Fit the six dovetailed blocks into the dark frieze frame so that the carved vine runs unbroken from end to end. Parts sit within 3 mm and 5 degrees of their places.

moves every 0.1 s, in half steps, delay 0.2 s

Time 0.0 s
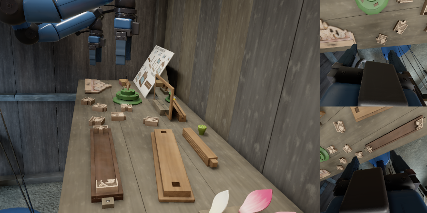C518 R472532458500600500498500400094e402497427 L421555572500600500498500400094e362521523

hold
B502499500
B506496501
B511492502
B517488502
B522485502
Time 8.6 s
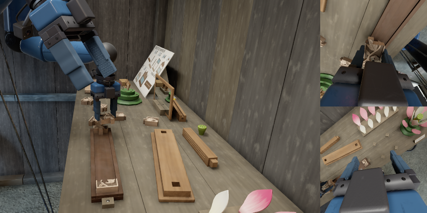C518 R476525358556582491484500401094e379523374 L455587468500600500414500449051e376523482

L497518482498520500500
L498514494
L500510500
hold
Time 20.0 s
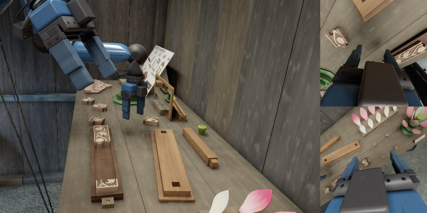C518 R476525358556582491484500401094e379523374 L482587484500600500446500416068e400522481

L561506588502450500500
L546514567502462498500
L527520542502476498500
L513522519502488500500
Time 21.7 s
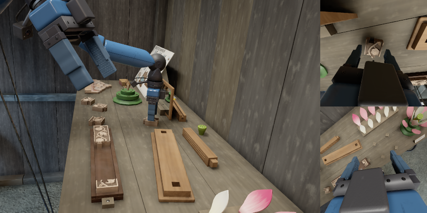C518 R476525358556582491484500401094e379523374 L498598508500600500491500400068e424513491

L500504500500500498460
L500500500500500498460
hold
hold
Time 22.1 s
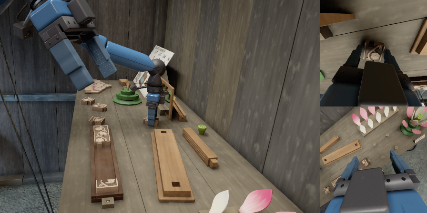C518 R476525358556582491484500401094e379523374 L498602508500600500491500400068e426513491

hold
hold
hold
L498500500500500500460
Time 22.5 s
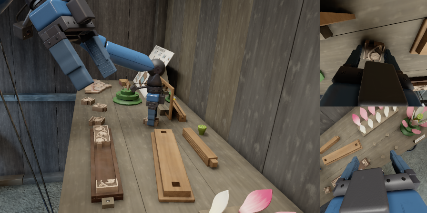C518 R476525358556582491484500401094e379523374 L498602508500600500491500400067e426513491

L498500500500500500490
L500496500500500500490
L500484500500500500490
L498468498500498500500
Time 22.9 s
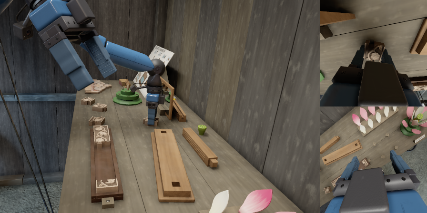C518 R476525358556582491484500401094e379523374 L498602508500600500491500400051e425513491

L493448488500490502500
L486434473500480500500
L471446446500460500500
L457468417500438500500
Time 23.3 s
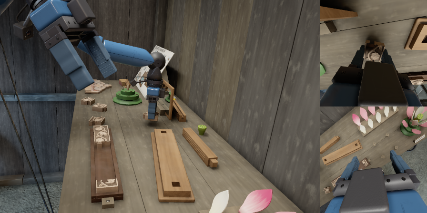C518 R476525358556582491484500401094e379523374 L497593506500600500496500400051e422515490

L448486401500424500500
L445496394498420500500
L445500392498418500500
L445502392498418500500
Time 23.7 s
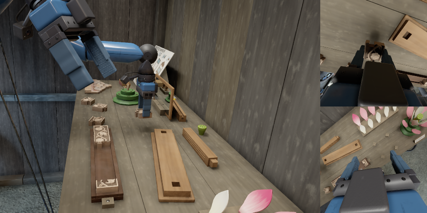C518 R476525358556582491484500401094e379523374 L488587488500600501542501409051e410520483

L445502392498418500500
L445502392498416500500
L443500390498416500500
L445500392498418500500
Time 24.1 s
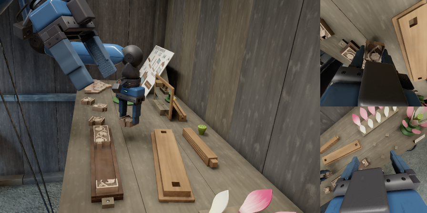C518 R476525358556582491484500401094e379523374 L476587464500600501587500451051e398522479

L450504401498426500500
L455506413498434500500
L468512438498452500500
L478518461498468502500
